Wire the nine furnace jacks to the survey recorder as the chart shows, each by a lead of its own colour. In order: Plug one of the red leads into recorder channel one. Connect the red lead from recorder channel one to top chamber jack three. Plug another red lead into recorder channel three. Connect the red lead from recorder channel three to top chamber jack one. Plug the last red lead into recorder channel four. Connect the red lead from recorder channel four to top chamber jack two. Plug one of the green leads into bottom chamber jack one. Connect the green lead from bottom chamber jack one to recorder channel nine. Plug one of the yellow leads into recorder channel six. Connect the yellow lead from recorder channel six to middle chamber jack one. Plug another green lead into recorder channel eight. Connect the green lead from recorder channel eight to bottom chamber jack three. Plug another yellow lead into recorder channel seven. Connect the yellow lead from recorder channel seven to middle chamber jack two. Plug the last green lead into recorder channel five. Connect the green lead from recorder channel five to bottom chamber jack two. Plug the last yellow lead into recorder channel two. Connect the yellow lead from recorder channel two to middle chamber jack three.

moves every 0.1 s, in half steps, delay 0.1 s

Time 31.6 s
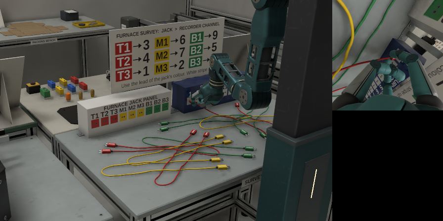C523 R542671671460572557458431559022t500529606i513507653m488507653e581628588

Rt500500499
hold
Rt500500501
R497500503
R495500506
R491498511
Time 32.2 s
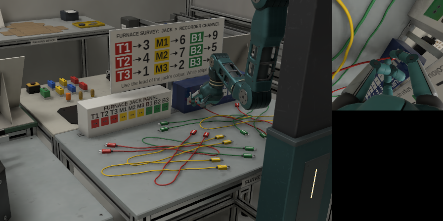C523 R542671671460572556458431559021t500529607i513507653m489506652e581628588

R486498517t500500498i499499499m498501500
R480496523m497502501
R476496527i498499499m495503502
R476498527m493504503
R481498525m490506505
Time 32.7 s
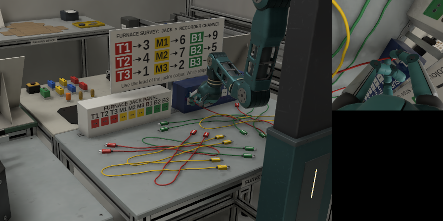C523 R540671673461573556458432560020t500530605i513507652m491505650e580628591

R481498525t500500501i497498499
hold
hold
hold
R484498521
R488498516
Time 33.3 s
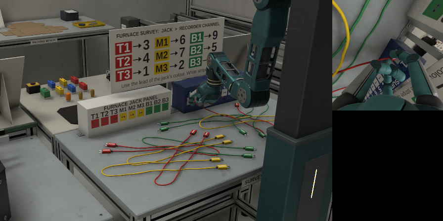C523 R540671673461573556458432560020t500529606i513507652m491505650e580628592

R495494506
R505486497t500499498i499500500m497502503
R522472490502502501500t500500499i500500501m495503504
R542462489502508501500m495503504
R564462503502520501500t500500501m499501501
